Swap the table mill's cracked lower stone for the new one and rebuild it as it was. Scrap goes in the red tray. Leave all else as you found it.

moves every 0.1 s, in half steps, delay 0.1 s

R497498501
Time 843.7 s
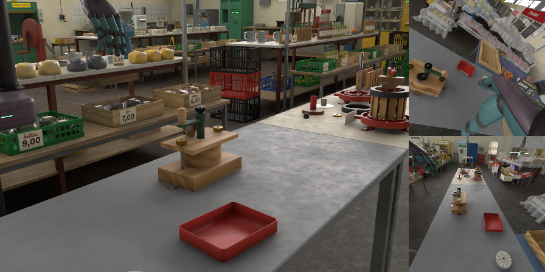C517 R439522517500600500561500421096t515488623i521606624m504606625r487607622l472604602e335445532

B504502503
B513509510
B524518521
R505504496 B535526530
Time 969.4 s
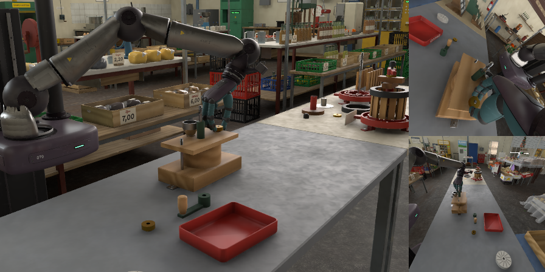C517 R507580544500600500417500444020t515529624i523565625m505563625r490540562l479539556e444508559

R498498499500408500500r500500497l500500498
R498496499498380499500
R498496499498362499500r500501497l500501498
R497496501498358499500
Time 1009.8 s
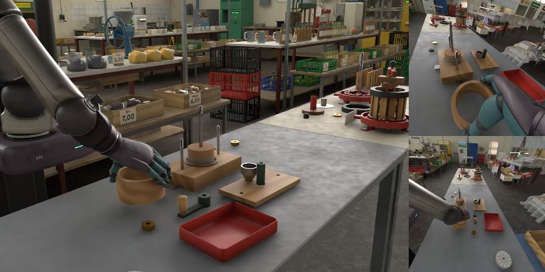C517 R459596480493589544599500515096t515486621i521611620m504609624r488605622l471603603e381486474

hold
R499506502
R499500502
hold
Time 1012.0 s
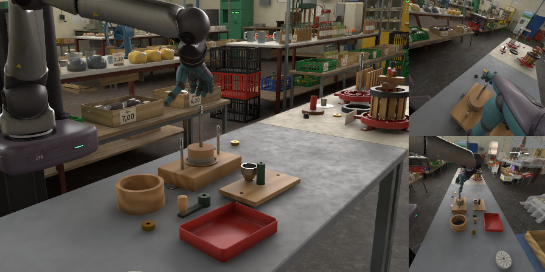C517 R485555514466593512533500595096t515468610i521625611m504627612r488626608l470622588e407486483

R557586585500428493500
R535608555500454496500
R517612531499474497500
R505592512
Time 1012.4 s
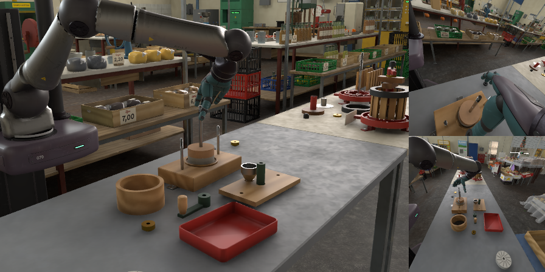C517 R494567527467594498494500600096t515468610i521625611m504627612r488626608l470622588e431501486

R500562504501496498500
R497532501
hold
R498502499
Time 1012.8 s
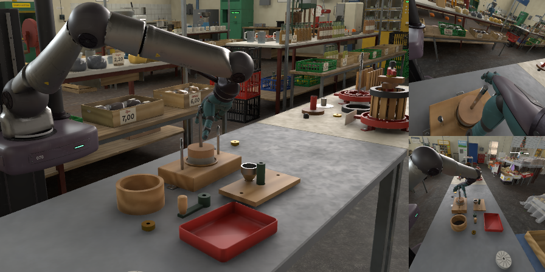C517 R495581529467594496489500599096t515468610i521625611m504627612r488626608l470622588e436507486

R498498499
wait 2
Rt500502501i500498502m500499501r500499501
Rt500507506i501492507m501494505r499481507l500494506
Rt501513510i502490509m501487510r500435499l504458518
Rt501516510i502486509m502483511r501422473l507426501
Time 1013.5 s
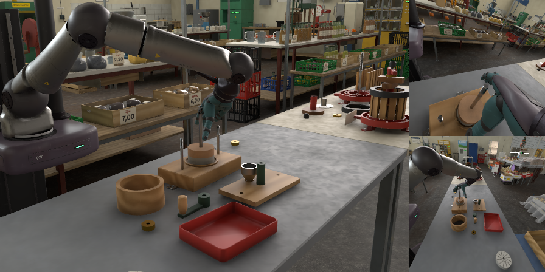C517 R495581529468595497489500599096t515470612i521623614m504625613r488621611l470620589e436507485

Rt500513506i501486507m501486508r503442455l508430467
Rt500508503l506462458
Rr501495484l502491474
Rt500501501
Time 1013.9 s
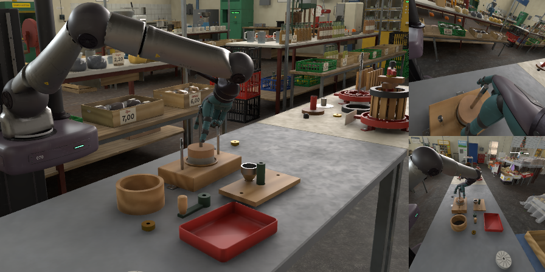C517 R495581529468595497489500599096t516487622i523607624m506607625r490541574l479539570e436507485

Rr500500498
Rt499502501i500499501m500498501r500500496l500501496
R497504501t499509501i500492501m500494500
R497514501
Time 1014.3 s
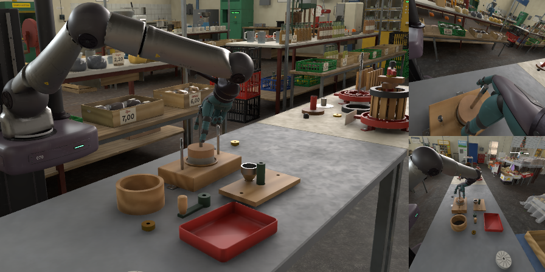C517 R495581529468595497489500599096t515488623i523606624m506606625r490540569l479538562e436507485

R497532501t500506501m500495500
R498548499t500500501m500499500
R498552499t500505502i500496501m500496501r500500498l500500499
R497544498t500500499i501500500m500497500r500500499l501500500
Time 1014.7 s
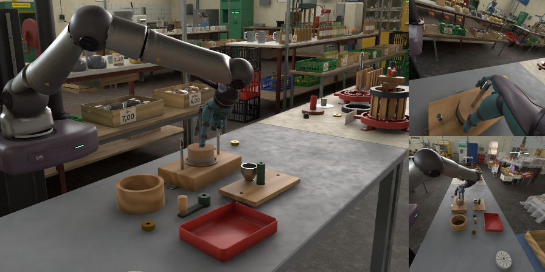C517 R495586529467595497489500599088t515496625i523598625m506600625r490540566l479539560e437509485

R496528500t500502501i500497501m500497500l500500499
Rt500510501i500494501m500493500r500501498l500500498
Rt500499499i500501500m501500500r500500501l500500501
Rm500502500l500500501
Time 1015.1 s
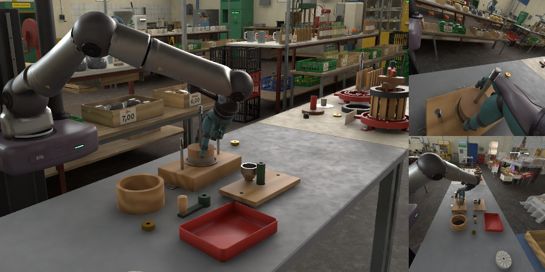C517 R495592529467594497489500599079t515500626i523594626m506595625r490540565l478539559e439512484

Rt500493498
Rt500498500i500501500m500499500
Rt500505500i500496500m500495500
R498498499t500505500
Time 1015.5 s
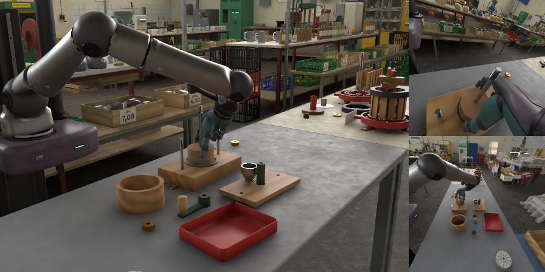C517 R495592529468595497489500599085t515497624i524597626m506597625r490540566l478539560e438512484

Rm500495500
Rt500504500i500497500m500495500
Rt500504500i500496500m500495500
Rt500505500m500500499
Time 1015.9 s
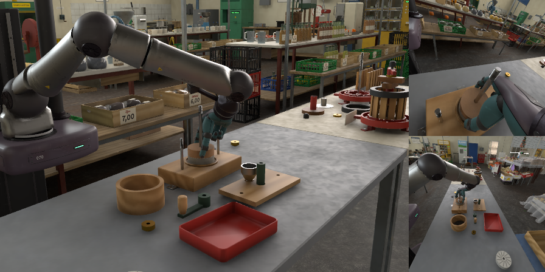C517 R495592529468595497489500599073t515503624i524591626m506590626r490540566l478539560e438512484

Rt500499500i500496500m500501500
Rt500501500i500501500m500499500
Rt500509500i500497500m500494500r500500499l501500499
Rt501519499i499493500m500490499r500500497l501500497
Rt501523499i499489500m500489499
Rm500489499r500500497l501500497
R497490501t501523498i499488500m500487498r500500497
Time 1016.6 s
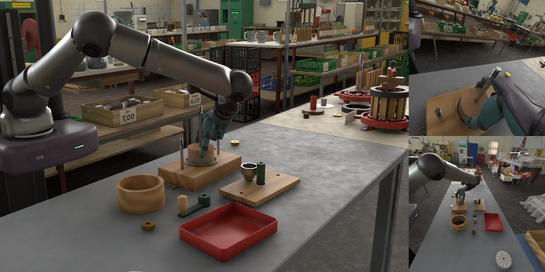C517 R495592529468595497489500599068t515506624i524589626m506589625r490540564l479539557e439512484

R497476501r500500497l501501498
R497448501r500500497l500500498
R497418501
R499394502r500501497l500500498
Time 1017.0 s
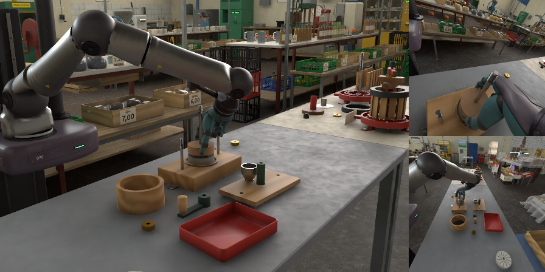C517 R495589529467594497489500599068t515506624i524588626m506589625r490540560l479540555e438510485

R497382501
R497378501
R497378501t501524498r500501498l500501499
R501390503500504500500
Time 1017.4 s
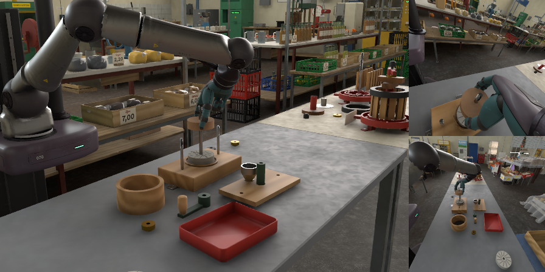C517 R495570529468595497489500599068t515505624i524588626m506588625r490541558l479540553e433503487

R505404508500512500500
R517428519500536500500i499490500r499502499l500501499
R532454536500566500500
R546484551500596500500
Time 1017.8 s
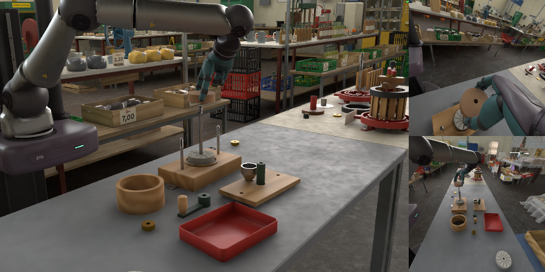C517 R496553530468595499497500600068t515505624i524588626m506588625r490542556l478541551e430497490

R557506564500618500500
R564528573500630500500
R565546574500636500500
R559556570501628498500
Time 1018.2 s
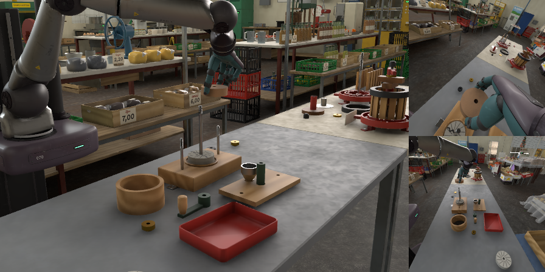C517 R506552542473594518559501581068t515505624i524588626m506588625r490543556l478542551e421488494

R550558560499612497500
R542556551499598497500
R538554546499586497500
R533552543500576496500e513488615
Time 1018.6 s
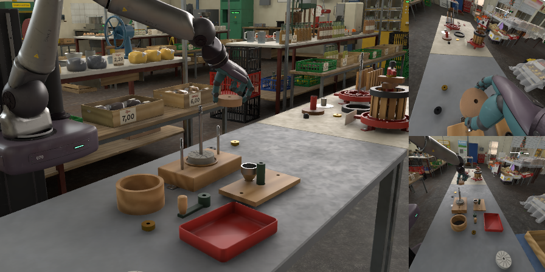C517 R517563554491594532597502523068t515505624i524588626m506588625r490543556l478542551e416479510

R528552540498568496500e517498620
R527552537499564497500e519510632
R528560540499562497500e522524650
R529574541498564499500e526544664
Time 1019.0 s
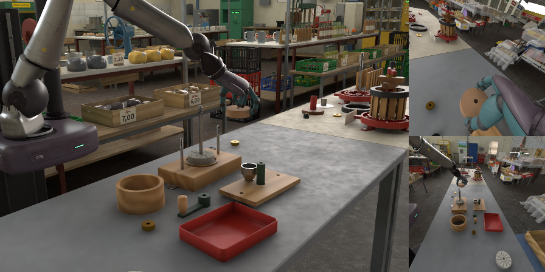C517 R524573561505594533598502479068t515505624i524588626m506588625r490543556l478542551e419478530

R529586541497566498500e529566673
R526600539497562498500
R522610534498552496500
R514604523497536498500
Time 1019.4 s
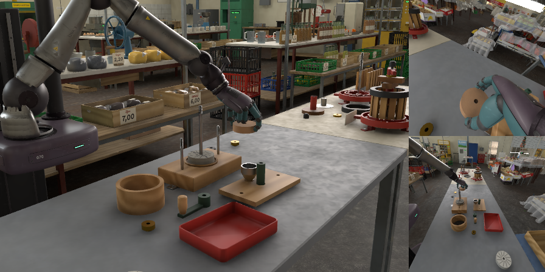C517 R530588568517594528582502443068t515505624i524588626m506588625r490543556l478542551e424488558

R507588511497520498500
R501562503
R498542499
R498522499
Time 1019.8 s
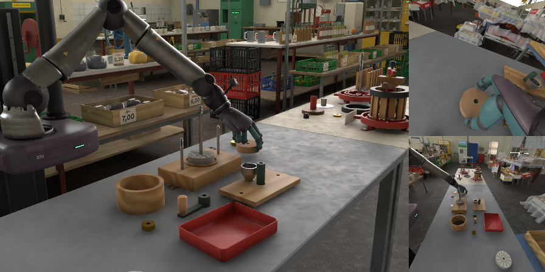C517 R532605571522595523572500431068t515505624i524588626m506588625r490543556l478542551e429501574

hold
hold
hold
hold
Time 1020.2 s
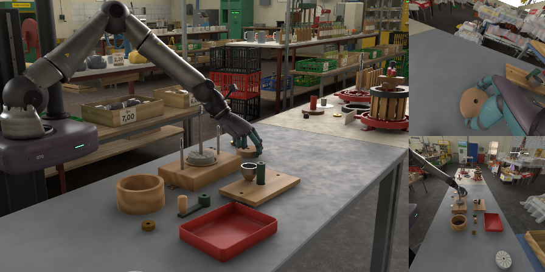C517 R532608571523595523572500430068t515505624i524588626m506588625r490543556l478542551e430504575

hold
R498500499
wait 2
Rt500514500i500494500m500493500
R498496499t500502500i500499500m500499500
R498484499t500498500i500502500m500502500
R497466498t500497500i500504500m500504500
R494430494500502500500t500493500i500508500m500508500r500499501l500499501
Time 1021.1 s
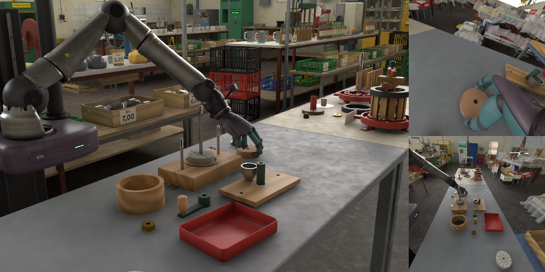C517 R532607571523595523572500431071t515503624i524589626m506590625r490543556l478542551e430503575

R487398487500506500500t500490500i500509500m500509500r500499502
R473376475500512500500t500493500r500498506l501498505
R459368459500520500500r500499504l501499504
R444372441500528500500t500501500r500498504l501498504
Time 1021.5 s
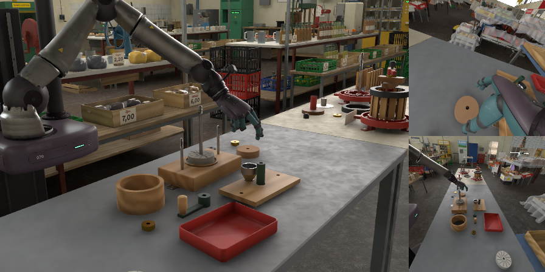C517 R529589568524595522569500427091t515493624i524599626m506599625r490541560l478540554e424494571

R434382428500534500500t500501500r500498503l501500504
R424396417500540500500r500499503
R414410409500544500500l500500502e423448461
R408432401500548500500r500501502l500500501e429456463
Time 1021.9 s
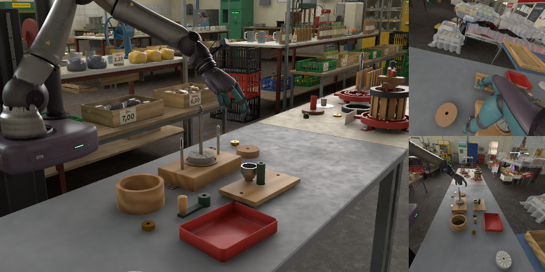C517 R518569555528594517552500414090t515494624i524599626m506599625r490539564l479539559e409482565

R402454395500552500500
R405492397500550500500
R414528407499546502500
R435572429499534502500
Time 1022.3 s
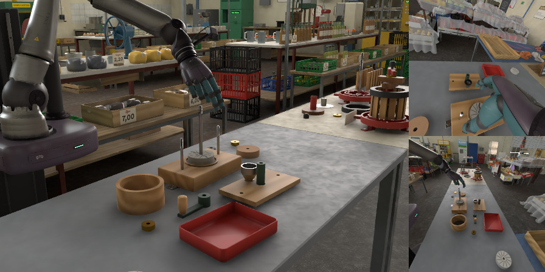C517 R502562537532594508524500403090t515494624i524599626m506600625r490540565l479539559e397475558

R458600454499522502500
R478614478500512500500
R489612491
R495602497
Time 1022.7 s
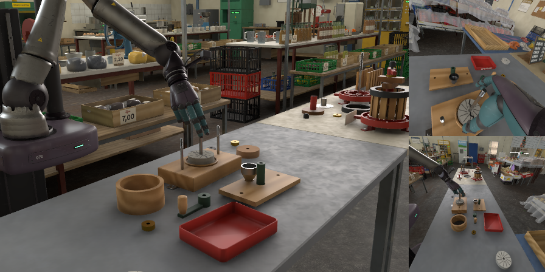C517 R495580529533594504511500401090t515494624i524599626m506600625r490540565l479539559e401478564

R497588498
R497566498
R498544499
R498522499
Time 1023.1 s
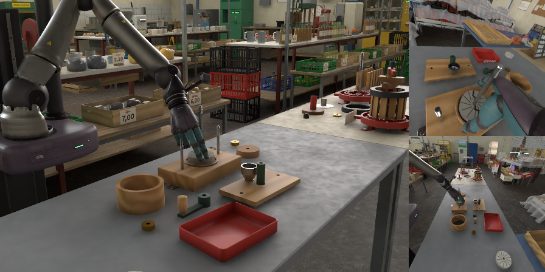C517 R495595529533594504511500401090t515494624i524599626m506600625r490540565l479539559e409486572

hold
hold
hold
Rt500505500i500496500m500495500
hold
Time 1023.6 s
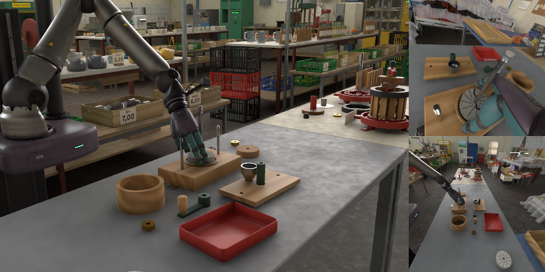C517 R495597529533594504511500401089t515495624i524599626m506599625r490540565l479539559e411488574

Rt500504500i500496500m500495500
Rt500504500i500497500m500495500
Rt500504500i500497500m500495500
Rt500504500i500497500m500495500
Rt500504500i500497500m501500500
Rt500504500i500497500m500501500
Rt500499500i500497500
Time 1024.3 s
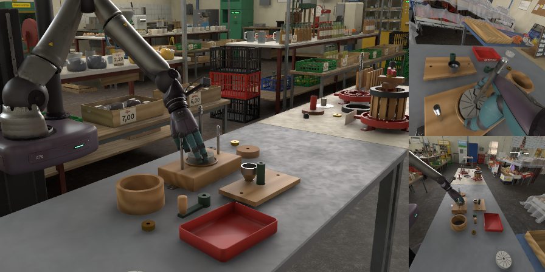C517 R495596529533594504511500401072t515503624i524591626m506591625r490540565l479539559e411488574

Rt500499500i500501500m500499500
Rt500507500i500498500m500496500
Rt501515500i499495500m500493500r500500497l500500497
R498498499t501519499i499492500m500491499l501500497
R498486499r500500497
R498468499t501518499i500491500m500490499r500500497l501501498
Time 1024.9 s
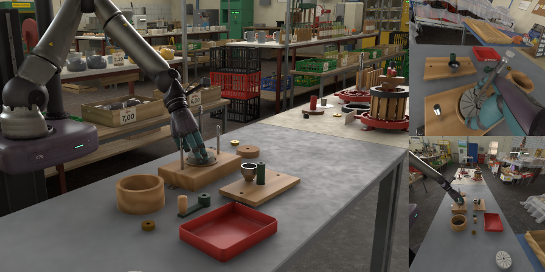C517 R495596529533594504511500401069t515506624i524589626m506590625r490540563l479539557e411488574

R498436499500500500500l501501498
R497408498r500500497l500500498
R498388499r500501497l500500498
R498380499
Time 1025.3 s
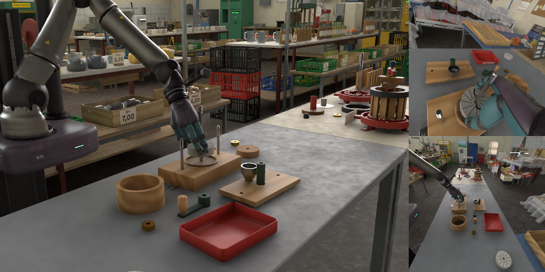C517 R495588529532595504511500401068t515506624i524589625m506590625r490540560l479540555e406483569

R498380499r500501498l500501498
R498380499
R497386498e455468438
R499394495500498500500r500501499l500501499e462470431
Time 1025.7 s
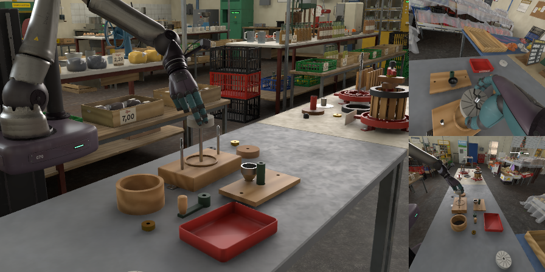C517 R495567529532595504511500401068t515506625i524589625m506590625r490541558l478541552e395475559

R501412475500486500500
R507432449500470500500
R512458417500452500500r499501499
R517480394500438500500
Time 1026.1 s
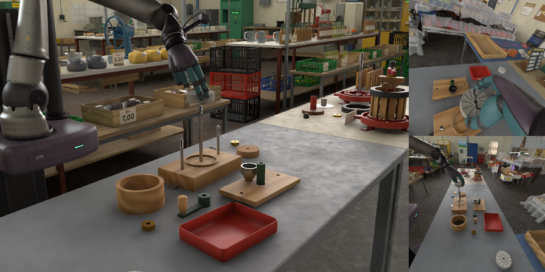C517 R495550525532595506518500402068t515506624i524589625m506590625r490542557l478542551e389470546

R516494391501436498500
R513502403501442498500
R514506418499450497500
R513508424499454497500
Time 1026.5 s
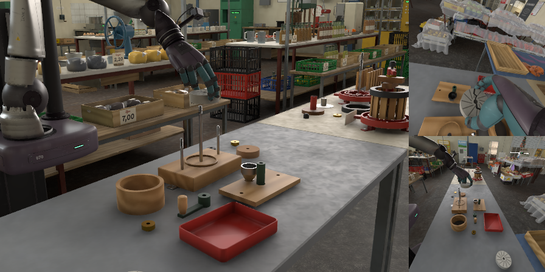C517 R498549508527595518552502415068t515506624i524589625m506590625r490542556l478542551e386468536

R513512424499456497500
R512514421499456497500
R512516421498456499500
R512518421498454499500
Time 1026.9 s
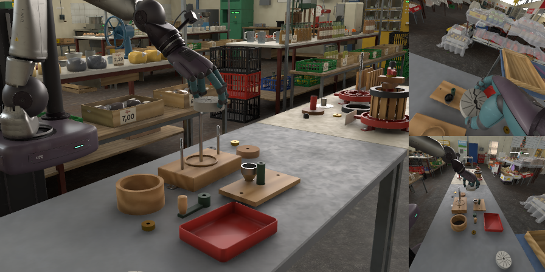C517 R501551495521595525574501432068t515506624i524589625m506590625r490542556l478542551e393469531

R515526411498448499500
R517536396501438498500
R519546381502430497500
R522556373502424497500
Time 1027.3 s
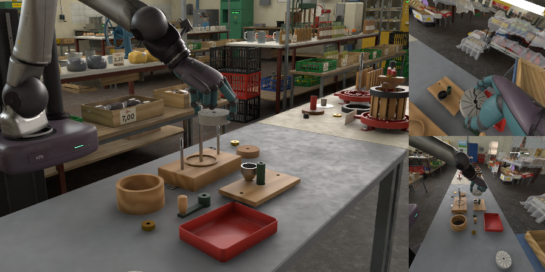C517 R504556480512595529591502458068t515506624i524589625m506590625r490542556l478542551e405472520

R521568371500424496500
R520580377499424497500
R518594387501432498500
R514606402501440498500
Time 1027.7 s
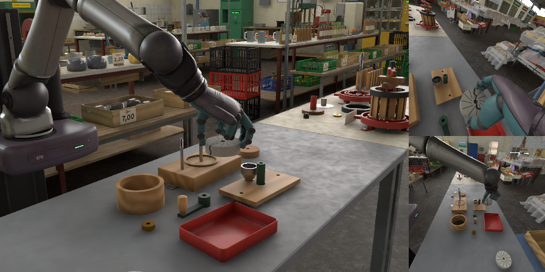C517 R508568458498595533600501504068t515506624i524589625m506590625r490542556l478542551e422488494

R510610425501454498500
R506606450498470499500e543622435
R504588474498484499500e529586466
R501562491
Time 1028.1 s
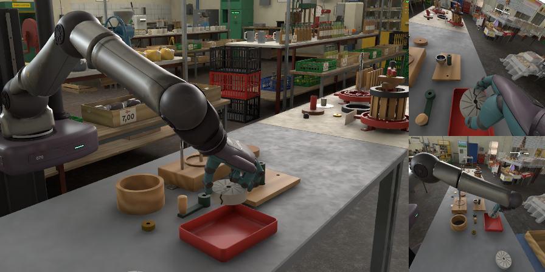C517 R510585444489594532595500533068t515506624i524589625m506590625r490542556l478542551e433514475

R498536499
hold
hold
R500498500
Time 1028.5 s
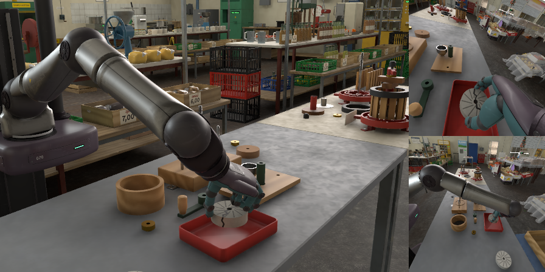C517 R510597442488594530593500537068t515506624i524589625m506590625r490542556l478542551e435520474

hold
hold
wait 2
R497496501
R496496502
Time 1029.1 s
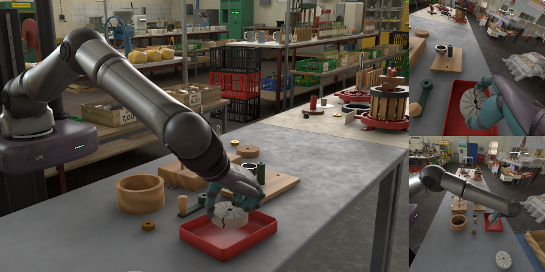C517 R510597442488594530593500537068t515506624i524589625m506590625r490542556l478542551e435520474

hold
hold
hold
R497506501
R497516501
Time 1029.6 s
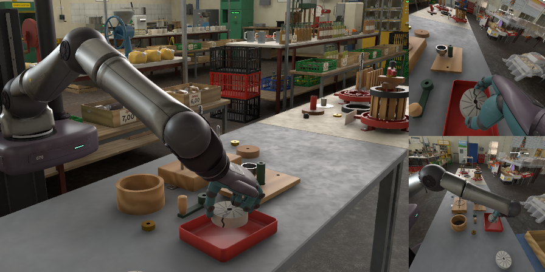C517 R510597442488595530593500537068t515506624i524589625m506590625r490542556l478542551e435520474

R497532501
R498538499
R498536499
R498526499
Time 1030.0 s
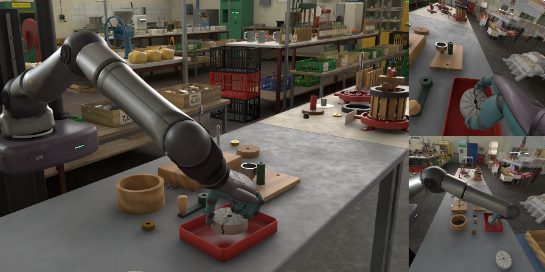C517 R510602442488594530593500537068t515506624i524589625m506590625r490542556l478542551e435522473

R497512501
R497504501
hold
hold
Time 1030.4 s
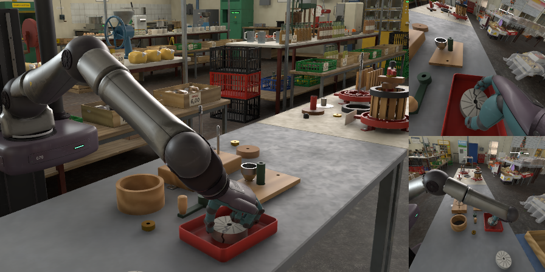C517 R510605442488594530593500537068t515506624i524589625m506590625r490542556l478542551e436524472

Rt501509500i499496500m500495500
R497494501t499500500i500499500m500499500
R497484501t500498500i500502500m500502500
R497468498t500496500i500504500m500504500
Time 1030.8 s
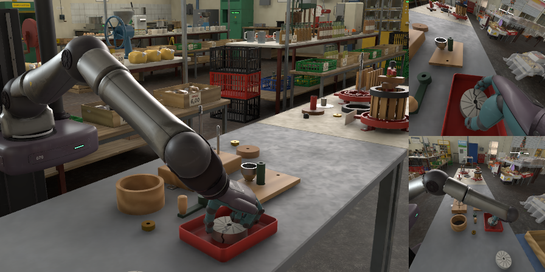C517 R510605442488595530593500537069t515505624i524589625m506590625r490542556l478542551e436524472

R485446486500504500500t501490500i500511500m500511500r500499502l500499501
R469428470500512500500t500488500i500510500m500510500r501497503l500498504
R444426441500522500500t500492500r500499506l500499503
R424434417500532500500r500499504l501498503
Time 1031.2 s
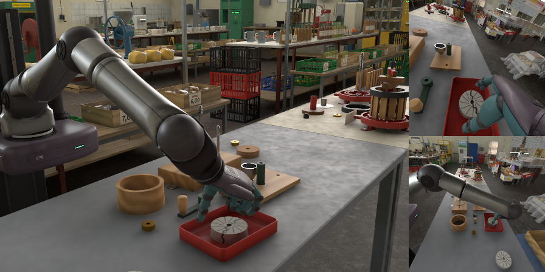C517 R507596439489595531594500533093t515493624i524600625m506601625r490540559l478540554e433519472

R408454401500538500500l501498503e448460478
R401468392500540500500r500500502l501499503e449472477
R399484391500540500500r500500502
R398498390500542500500r500500502l501500502
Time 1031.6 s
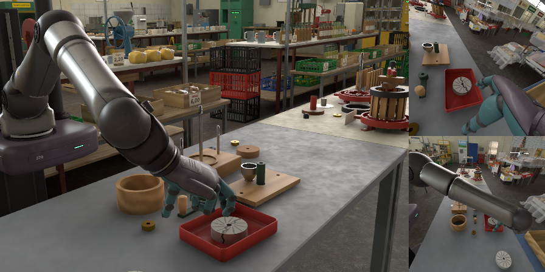C517 R492588421496595532599500511094t515492624i524601625m506601625r490540563l479538557e424511469

R398512393500540500500r500500502
R403526398500540500500r500500502l500500501
R416544410500534500500l500501501
R432558427500528500500
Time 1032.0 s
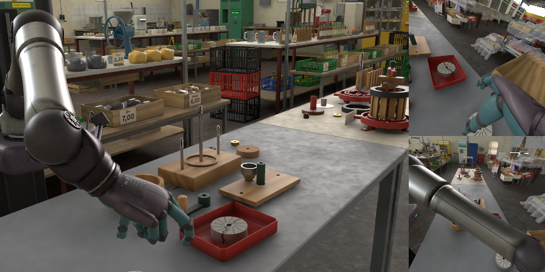C517 R475590402505594533599500486094t515492624i524601625m506601625r490540565l479538559e415511463

R457558456500518500500
R478546478e499526486
R493526496
hold
